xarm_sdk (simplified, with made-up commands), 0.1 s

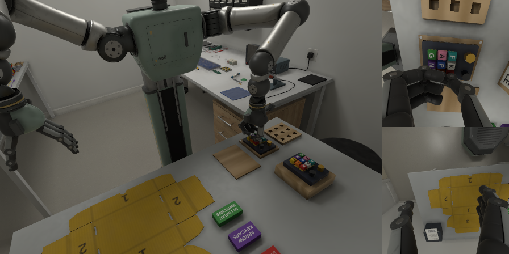R 420 -526 261, 0 0 -100, 0 100 0, 126, tips 0 -75 145, 23 74 147, 0 74 147, -23 74 147. L 476 160 43, 0 0 -100, 100 2 0, 0, tips 0 -8 138, 23 -11 108, 0 -11 108, -23 -11 108. Base. Camera 998 -339 603, -76 33 -56, 46 88 -10
right.set_servo_cartesian([420.2, -525.5, 261.3, 179.9, 0.0, -180.0])
right.set_gripper_position(850)
right.move_thumb(0.0, -75.3, 145.1)
right.move_index(23.0, 73.6, 146.7)
right.move_middle(0.0, 73.6, 146.7)
right.move_ring(-23.0, 73.6, 146.7)
left.set_servo_cartesian([475.8, 160.4, 43.4, 179.8, 0.3, 90.9])
left.set_gripper_position(0)
left.move_thumb(0.0, -7.7, 138.1)
left.move_index(23.0, -11.2, 108.0)
left.move_middle(0.0, -11.4, 108.4)
left.move_ring(-23.0, -11.1, 108.3)
base.move(0.0, 0.0, 0.0)

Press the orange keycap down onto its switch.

right.set_servo_cartesian([420.6, -524.9, 262.5, 180.0, 0.0, -179.9])
left.set_servo_cartesian([479.7, 162.7, 56.6, 179.8, 0.2, 91.0])
left.move_thumb(0.0, 2.3, 147.0)
left.move_index(23.0, -11.4, 108.7)
left.move_middle(0.0, -11.6, 107.9)
left.move_ring(-23.0, -11.2, 108.2)
base.move(-0.2, -0.2, 0.0)
